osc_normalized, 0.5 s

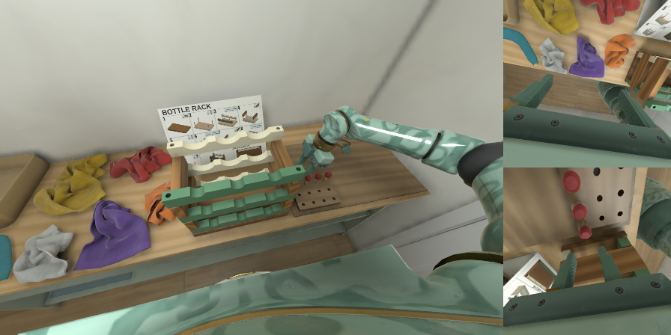R 439 -274 147, 0 29 -96, -100 0 0, 38. L 450 457 470, 0 0 -100, 0 -100 0, 110. Base. Camera 109 -15 647, 59 -12 -80, -20 -98 0

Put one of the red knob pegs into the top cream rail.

[0.002, 0.002, -0.174, 0.000, 0.000, 0.000, 0.31, 0.000, 0.000, 0.000, 0.000, 0.000, 0.000, -1.00, 0.000, 0.000, 0.000]
